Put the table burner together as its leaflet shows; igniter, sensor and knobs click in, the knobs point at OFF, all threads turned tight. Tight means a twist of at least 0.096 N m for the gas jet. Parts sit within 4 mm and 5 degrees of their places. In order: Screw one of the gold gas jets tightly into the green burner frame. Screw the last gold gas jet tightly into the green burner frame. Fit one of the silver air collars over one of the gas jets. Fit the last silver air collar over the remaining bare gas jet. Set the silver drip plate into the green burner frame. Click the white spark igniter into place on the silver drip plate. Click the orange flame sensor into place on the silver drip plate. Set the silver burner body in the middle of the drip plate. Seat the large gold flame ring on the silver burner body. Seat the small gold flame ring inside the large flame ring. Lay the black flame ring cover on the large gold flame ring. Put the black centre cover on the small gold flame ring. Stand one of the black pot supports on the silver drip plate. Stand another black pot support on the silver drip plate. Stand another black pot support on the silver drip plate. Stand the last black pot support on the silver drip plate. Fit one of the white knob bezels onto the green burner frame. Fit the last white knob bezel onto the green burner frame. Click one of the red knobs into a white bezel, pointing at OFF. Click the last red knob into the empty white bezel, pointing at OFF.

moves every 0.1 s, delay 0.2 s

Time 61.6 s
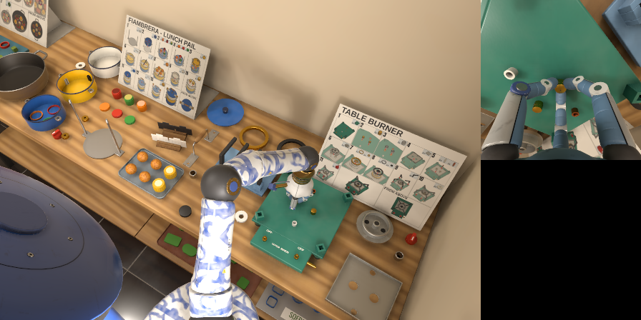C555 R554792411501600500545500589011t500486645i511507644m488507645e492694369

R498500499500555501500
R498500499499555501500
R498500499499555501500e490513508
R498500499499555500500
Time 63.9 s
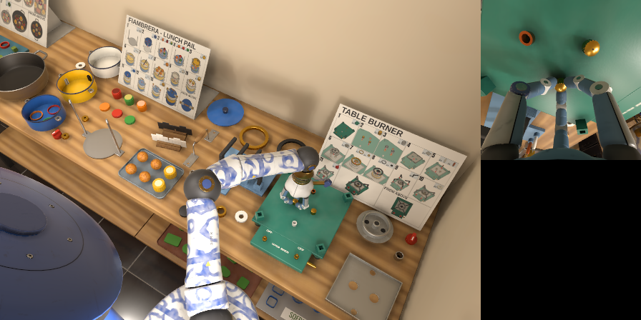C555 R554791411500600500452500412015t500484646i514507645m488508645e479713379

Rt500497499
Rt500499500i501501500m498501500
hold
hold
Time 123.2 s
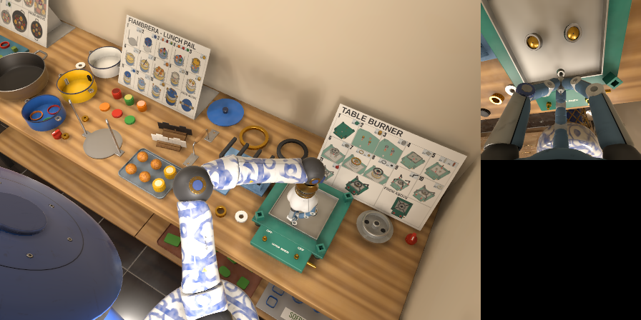C555 R552779392500600500528500404006t500490646i509505646m489506646e475697370

hold
hold
R500500500
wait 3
R499502499501500500500
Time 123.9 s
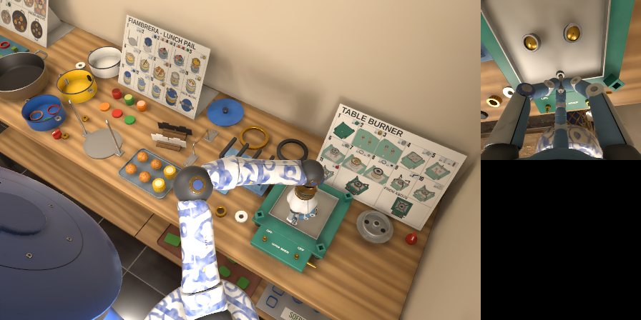C555 R552781392500600500528499404006t500490646i509505646m489506646e475698371

R498505499
R499508499
R500509499
hold
hold
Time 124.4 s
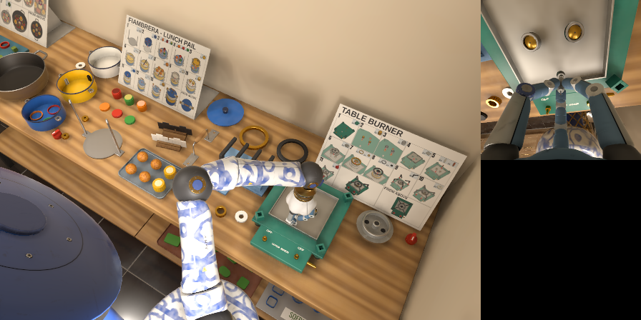C555 R552783391500600500528500404006t500490646i509505646m489506646e475698371

R500500500
hold
hold
hold
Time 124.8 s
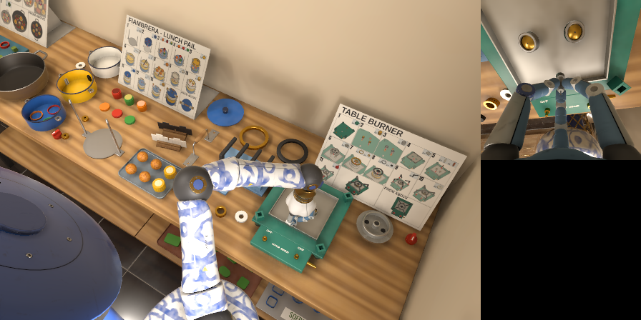C555 R552784391500600500528500404006t500490646i509505646m489506646e475698371

R500503500
R500507500
R500509500
R500509500t500511494i488492492
R500509500t500513493i486491491m515490490
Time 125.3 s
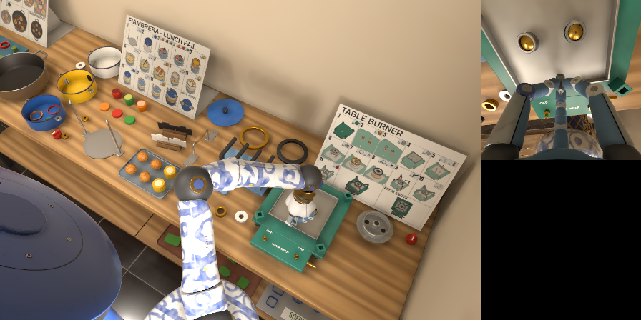C555 R552785391500600500528500404006t500490646i509505646m489506646e475699371

R500508500t500514492i484491489m518490489
R500508500500500501500i483490489m519490488
hold
Rm518489489
R500507500
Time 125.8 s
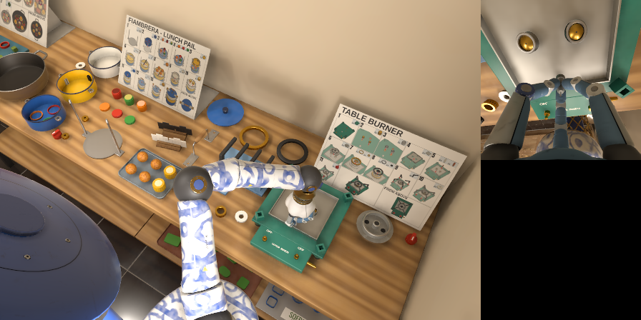C555 R552786391500600501528501404006t500490646i509505645m490506645e476699372

R500504500
R500501500
R500498500
R500496500
Rt500512494i485491491m516491490
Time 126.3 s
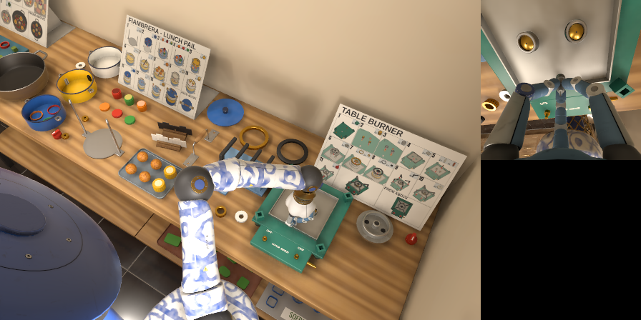C555 R552786391499600501528501404006t500490646i509505645m490506646e476699371

Rt500514493i483490489m518490489
Rt500515492i482490488m519489488
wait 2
R501499500
R500500500t500511494i486492491m515491491
R500500500t500504498i495497497m505497497
Rt500499500i501500500m499500500
Rt500499500i501501500m499501500
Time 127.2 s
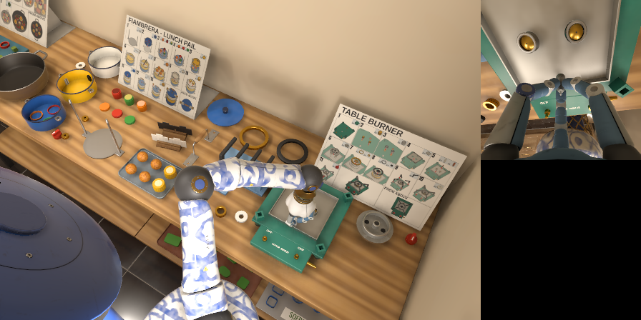C555 R552786391500600501528501404006t500490646i509505646m489506646e476699371

Rt500498500i502501500m499501500
Rt500498500i502501500m498501500
Rt500494500i505503500m495503500
Rt500491500i507504500m493504500
Rm495503500
hold
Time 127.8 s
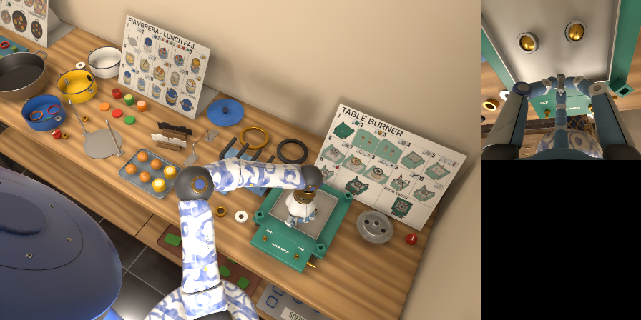C555 R552786391499600501528501404017t500484647i513508646m485509647e476698371

Rm499500500
hold
hold
Ri501500500
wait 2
R500488499e497499499
R499476500e495494495
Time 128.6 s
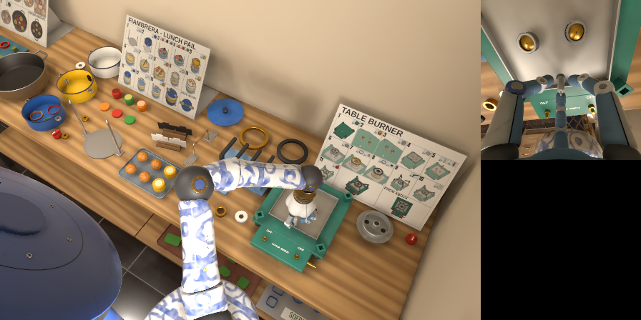C555 R552786391499600501528501404028t500478647i519511646m481511647e476699371

R491471505
R481472512
R468477521499499500500
R457483527
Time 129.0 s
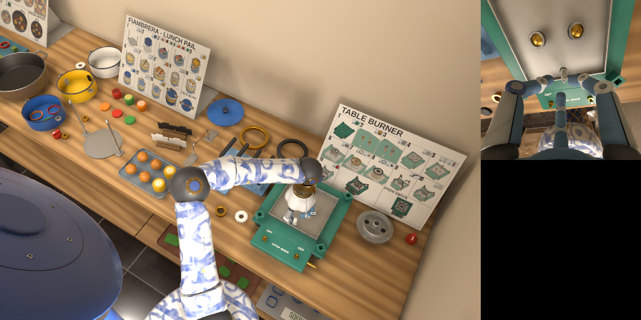C555 R550776393500600501528501404028t500478647i519511646m481511647e474696369

R452489531499498500500e469503492
R450492532e470506494
R450496532e474507495
R450498532500499501500t500499500e477507495
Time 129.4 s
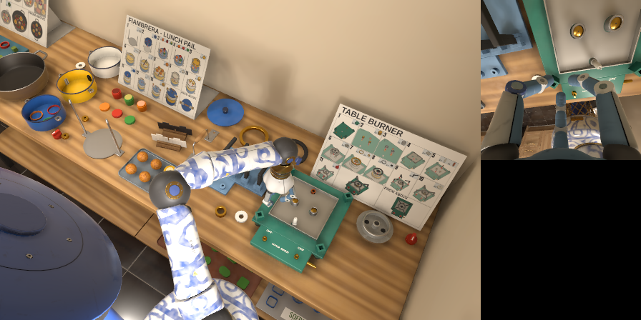C555 R532770405500600500530500405028t500478647i519511646m481511647e462695365

R451500532500498501500e480509496
R451502532500498500500e482511497
R450504532500498500500e484513499
R451506531e487513501
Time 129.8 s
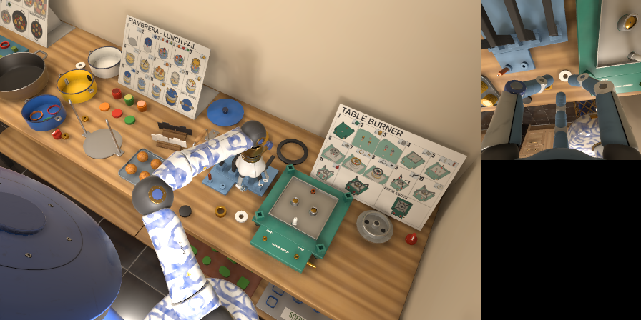C555 R512769419500600500532500405028t500477647i519511646m481511647e452698363

R451508532501498501500e490514503
R453512531e492517505
R459518527500499501500
R467522522500499501500
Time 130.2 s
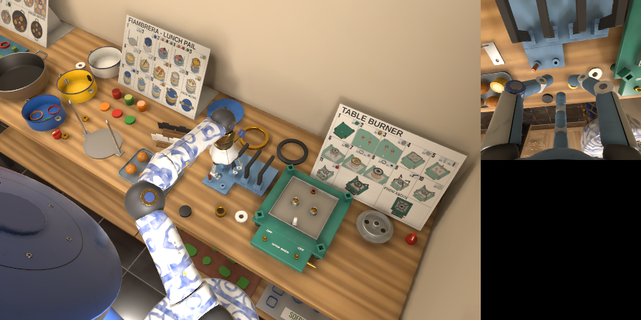C555 R491772432501600500534499406029t500477647i519511646m481511647e446704363

R482522512501499500500
R494520504
R500513501
R501507500
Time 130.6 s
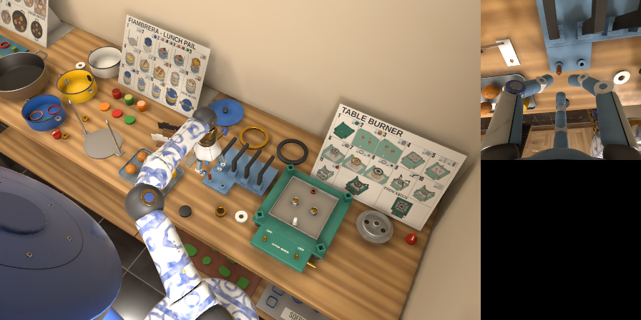C555 R480781440501600499535499407029t500477647i519511646m481511647e444711366

R501503500
hold
hold
hold
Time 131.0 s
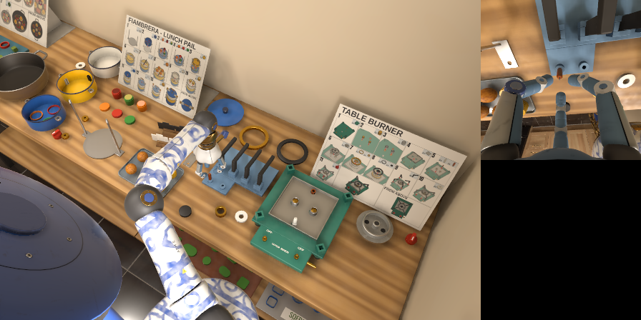C555 R480784440500600500535500407029t500477647i519511646m481511647e444713366

hold
R501506501500500501500
R501512503
R501515503
R500515501
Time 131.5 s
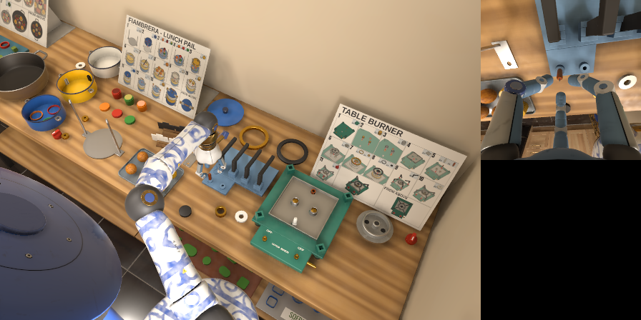C555 R480785440500600500535500406029t500477647i519511646m481511647e444713366

R500515499e497509502
R500514499e497509502
R500508500
hold
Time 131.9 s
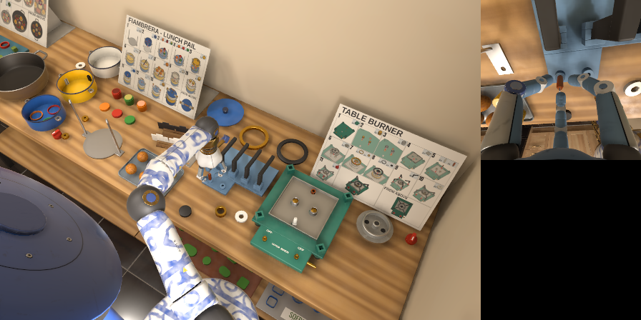C555 R480792441500600500535500407029t500477647i519511646m481511647e444716368

R500500500
Rt500503500i498499500m503499500
Rt500505500i496498500m505497500
hold
Rt500505500i496498500m505497500
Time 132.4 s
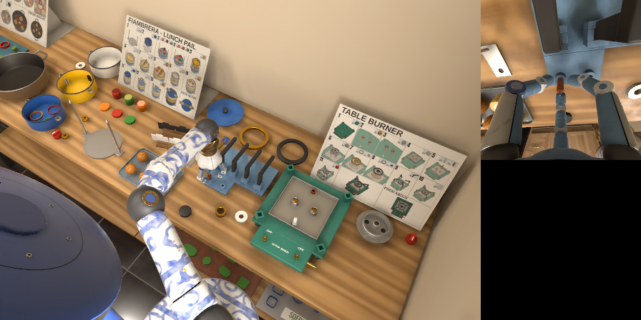C555 R480793441500600500535500407026t500479647i518510646m482510647e443718368

Rt500505500i496498500m505497500
Rt500505500m505497500
Rt500505500i496498500m505497500
Rt500505500i496498500m505497499
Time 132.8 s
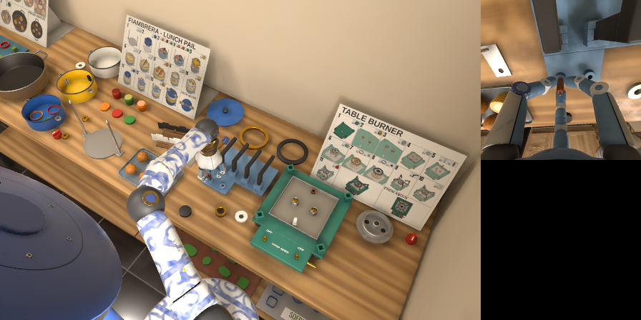C555 R480793441500600500535500407014t500485647i514508646m488507647e443718368

Rt500499500i496498500m501500499
Rt500502499i499499499m503498498
Rt500507496i493495495m510494494
Rt500513493i487492491m517490490
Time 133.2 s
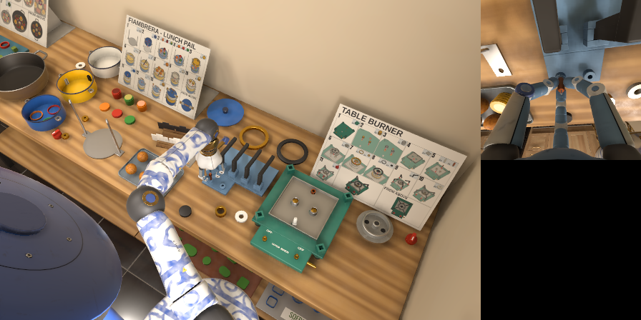C555 R480793441500600500535500407010t500487647i511507647m490506647e443717368

R500498500t500512494i487493492m515491491
R500493500i488494493
R501487500m513491492
R501482500
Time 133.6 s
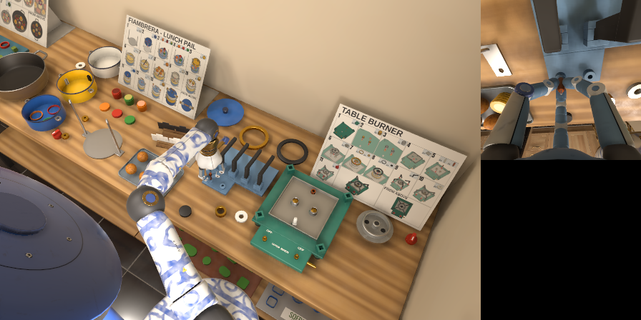C555 R480793441500600500535500407007t500489646i511506646m491505646e443717368

R500481500
R500488499
hold
hold
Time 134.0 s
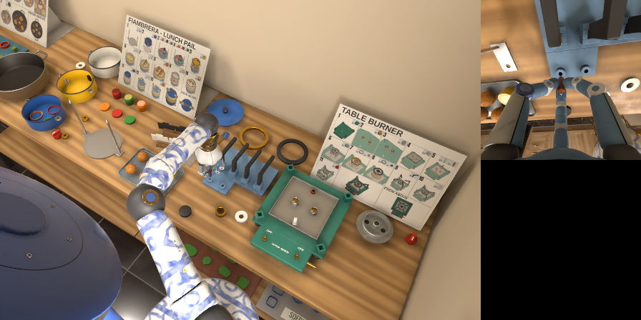C555 R480786441500600500535500406007t500489646i511506646m491505647e444714367

hold
R502487500
R507473499
R522466496e511486500
R538467493e517486503
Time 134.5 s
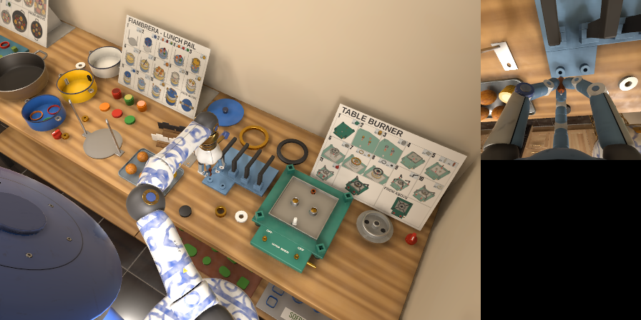C555 R480784441500600500535500407007t500489646i511506646m491505647e445713367

R549473491i487493493m514490491e522487505
R554480490i488494493m513491492e526489507
R557487490e529492509
R557490490e530494509
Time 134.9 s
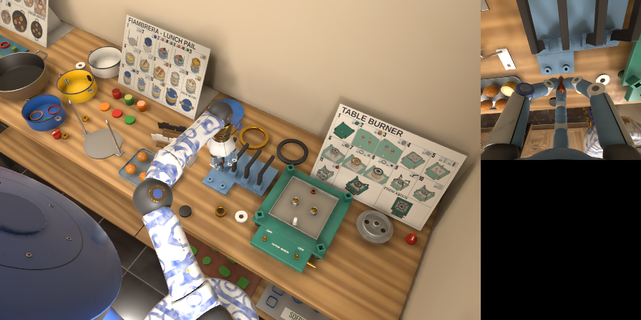C555 R494771438499600500535500407007t500489646i511506646m491505647e451707368

R558493489e531497509
R558496489e532499509
R559498490e535501509
R559500490e537503508
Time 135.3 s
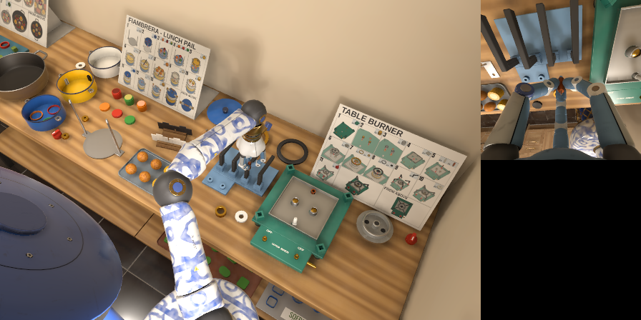C555 R518767433499600500535500406007t500489646i510506646m491505647e464704371

R559503490e539505506
R557505490501500499500e540507507
R557508490
R556511490
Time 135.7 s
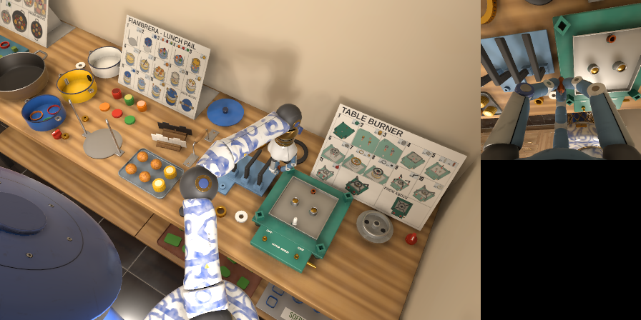C555 R542767429499600499536500407007t500489646i510506646m491505647e480705375

R551517490t500512494i486492492m515489490
R543522492t500513493i484491490m517488488
R526523496t500515492i483490489m519487487
R510522498
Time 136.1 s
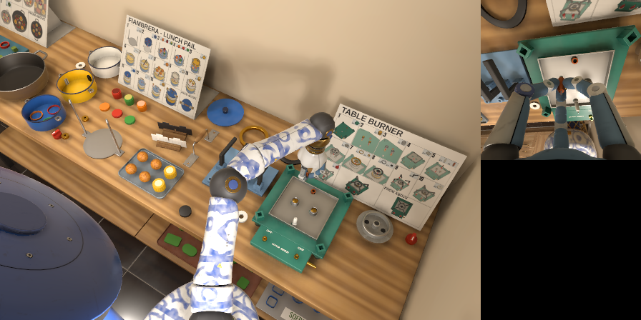C555 R565772424499600499536500407006t500489646i510506646m491505647e498710377

R501515500i483491489
R499507500t500511495i488494494m513491492
R500502500
Re498504502
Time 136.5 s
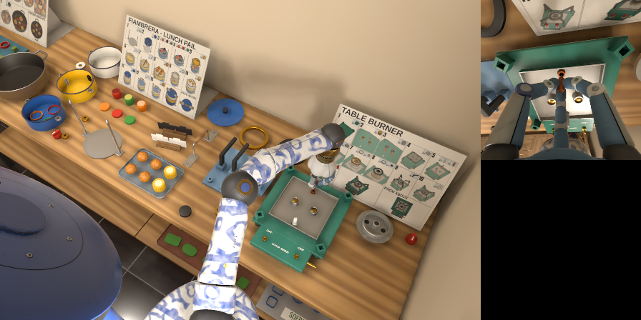C555 R571780423500600500536500407006t500489646i510506646m492505647e503714378

R500500500i488494493
hold
hold
hold
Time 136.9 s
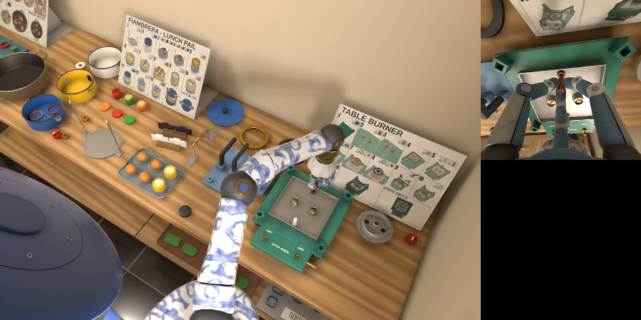C555 R572781423500600500535500407007t500489647i510506646m491505647e502715378

R499503499
R499506497
R499510497
R500511499
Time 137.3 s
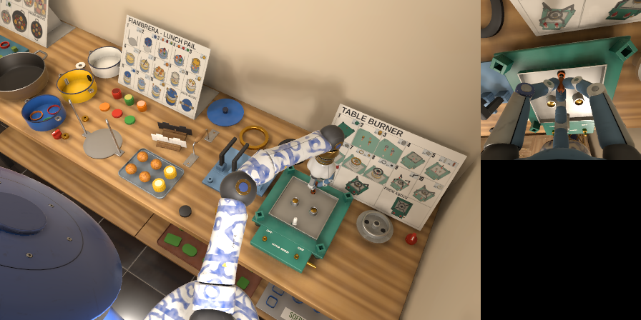C555 R571782423500600500536500407006t500489647i510506646m491505647e502715378

R500507500
hold
hold
R500503500
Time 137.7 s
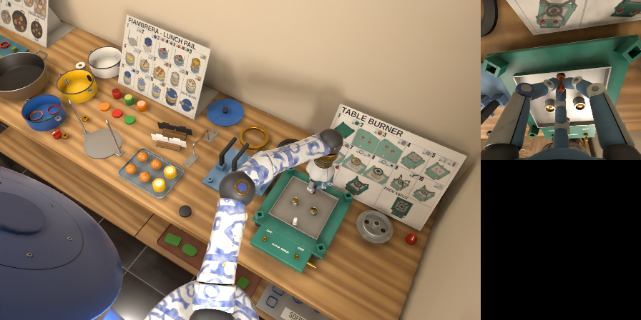C555 R571785422500600500536500407006t500489647i510506646m491505647e501716379

R500507500
R500509500
R500510500t500511494i488493493m514490491
Rt500513493i486492492m516489490
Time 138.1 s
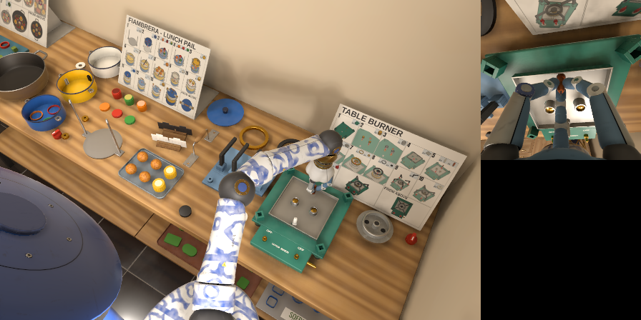C555 R571786422500600500536500407006t500489646i510506646m491505647e501717379

Rt500514492i484491490m519489487
Ri483490489
R501508500t500514492
R501507500
R501505500
R501501500
R501498500
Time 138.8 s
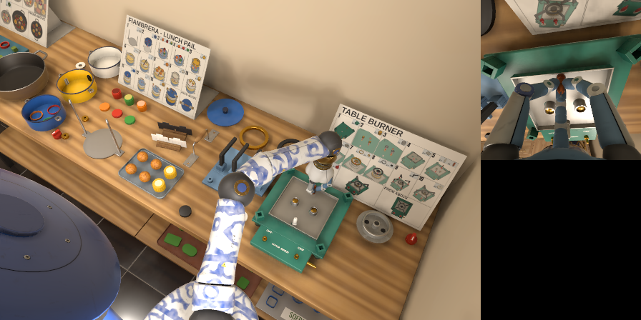C555 R571787422500600500536500407006t500489646i510506645m491505646e501717379

R501496500
hold
hold
R501499500
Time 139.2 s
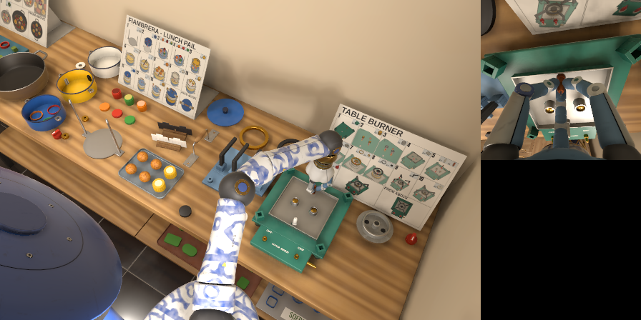C555 R571787422500600500536500407006t500489646i510506645m491505647e501717379

R501500500t500511494i487492492m515491490
R501500500t500504498i496497498m505497497
Rt500499500i501500500m499500500
Rt500499500i501501500m499501500
R500501500t500498500i502501500m499501500
Rt500498500i502501500m499501500
Rt500494499i505503500m494504499
Rt500492500i507504500m491505499
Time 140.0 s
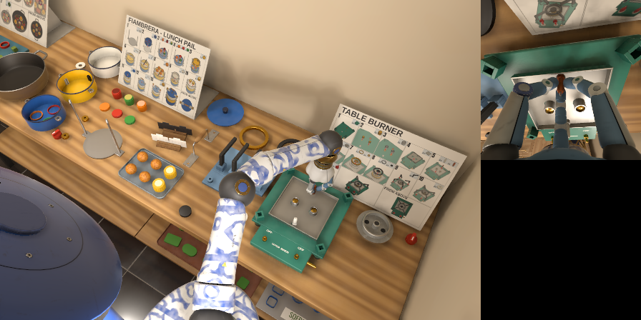C555 R571787422500600500536500407011t500486646i512507646m489507647e501716379

Ri506503501m493504500
hold
hold
hold
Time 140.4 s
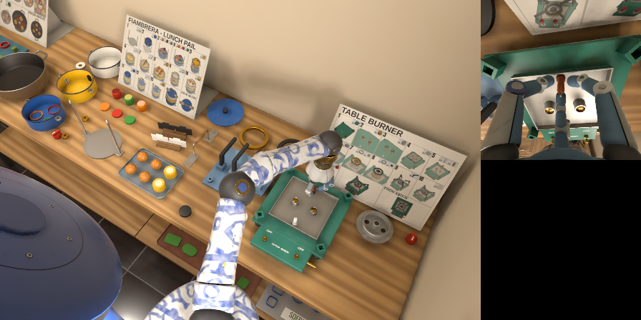C555 R571787422500600500536500407026t500479646i518510646m481511646e501717379

R500486500
R501473499t500497500i503502500m498501500
R507468495500501500500
R513473491500502500500m498501500
R519481488500502500500t500495500i504502500m496502500e514497496
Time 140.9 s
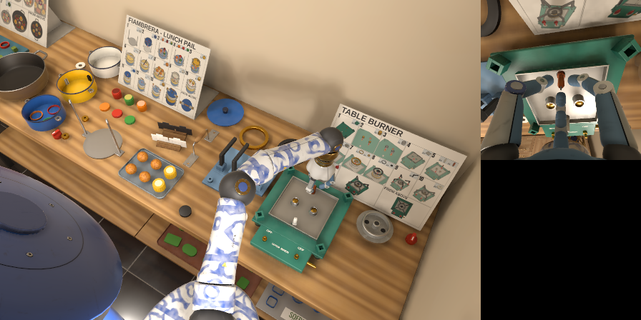C555 R571782422500600500536500407029t500478646i519511646m481511647e502714378

R521488487500503500500t500497500i503501500m497502500
R522494486500503500500t500493500i506503500m494504500
R522496486500503500500t500498500i502502500m497502500
R522497486500503500500t500493500i506504500m494504500
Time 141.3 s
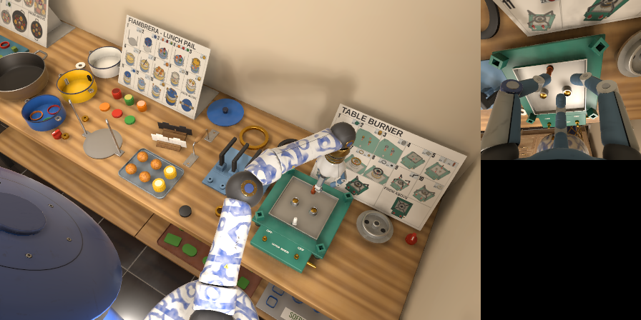C555 R578773418500600500532500405038t500473646i523513646m477513647e507712376

R522498486500503500500t500498500i502502500m497501500
R522499486500503500500t500493500i507504500m493503500
R522500486500503500500t500498500i503501500m498501500
R522501486500503500500t500493500i507503500m494504500
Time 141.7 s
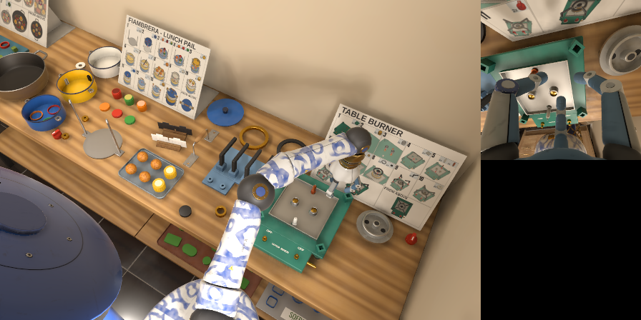C555 R587772412500600500528500404050t500467646i528516647m472517647e514712374

R523502486500503500500t500498500i502501500m498501500
R523502486500503500500t500493500i506504500m494504500
R522502486500503499500t500498500i502501500m498501500
R522503485500503499500t500493500i506504500m494504500
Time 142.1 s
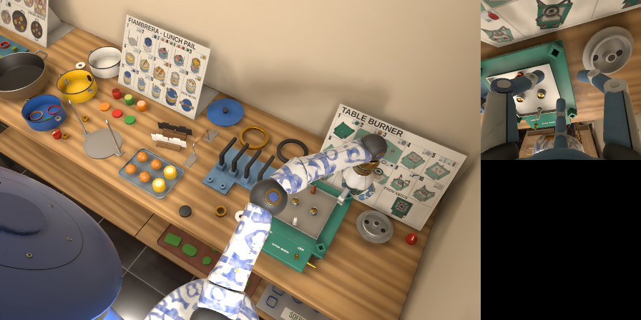C555 R596772406500600500524500403061t500461646i533519647m467519647e523713370

R522504486500503500500t500498500i502501500m498501500
R522505486501503500500t500493500i506504500m493504500e520509491
R522506486501503500500t500498500i502501500m498501500e519511491
R522507486500503500500t500493500i506504500m493504500
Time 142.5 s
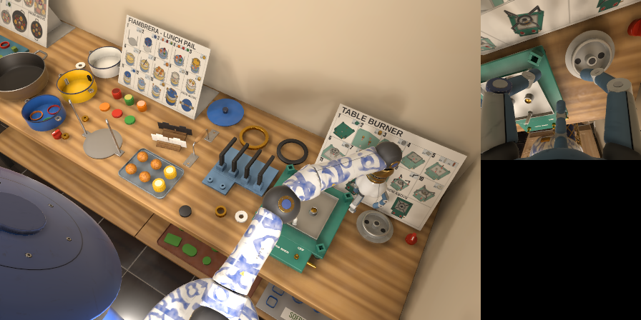C555 R606774400500600499520499402072t500456646i538522647m462522647e531715367

R523509486500504499500t500498500i502501500m498501500
R522514486500504499500t500493500i507504500m494504500
R520517488t500490500i510505500m491505500
R514520491500502500500t500488500i511506500m489506500
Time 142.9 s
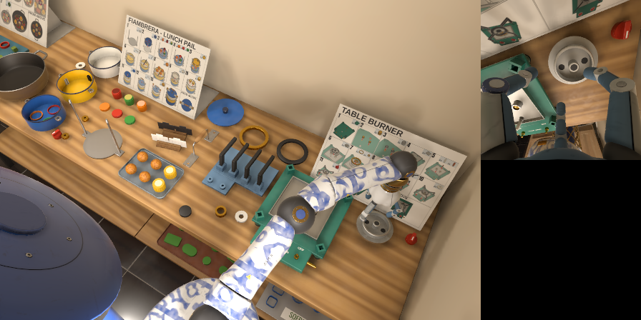C555 R615777394500600500515500401083t500450646i542525647m457525647e540720362

R506520496501501500500
R501514500m496502499
R500507500
R501503499
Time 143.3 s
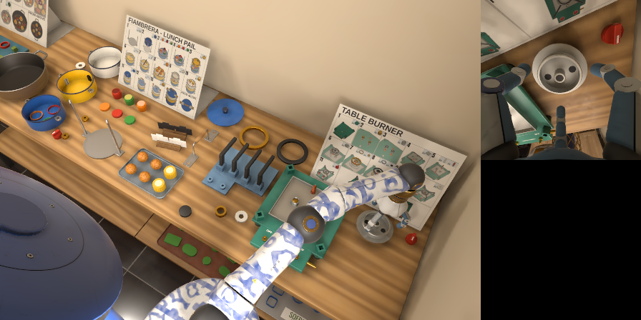C555 R620785390500600500512500401105t500439647i552530647m448530647e545725359

R500501500
hold
hold
hold
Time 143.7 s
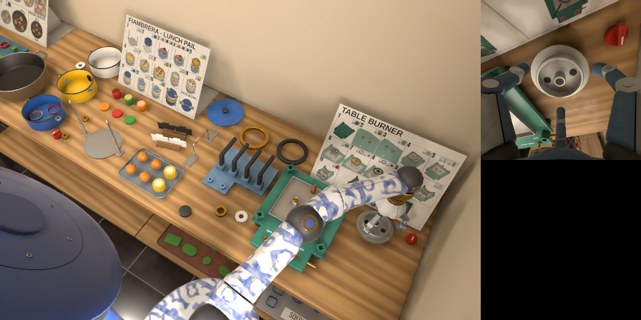C555 R621787390500600500512500401108t500438647i554531647m446531646e545725359

R499507499
R498514499
R498517500
R499516500
R500510500
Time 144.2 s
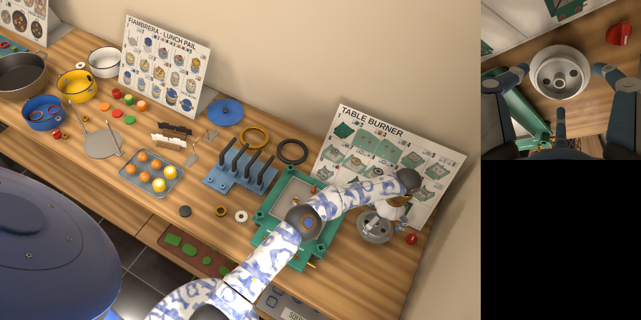C555 R620790390500600500512500401108t500438647i554531647m446531646e544726360

hold
hold
Rt500509500i495498500m505497500
Rt500515500i491495500m510494500
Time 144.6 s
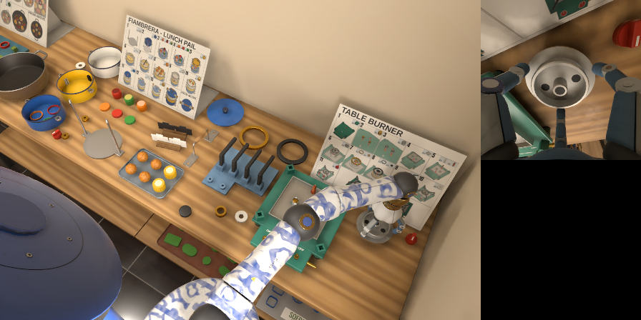C555 R620794390500600500512500401108t500438647i554531647m446531646e543728361

Ri490494500m511494500
Rt500506500i490494500m509495500
Rt500492500i496498500m500500501
Rt500496500i496498500m505497500
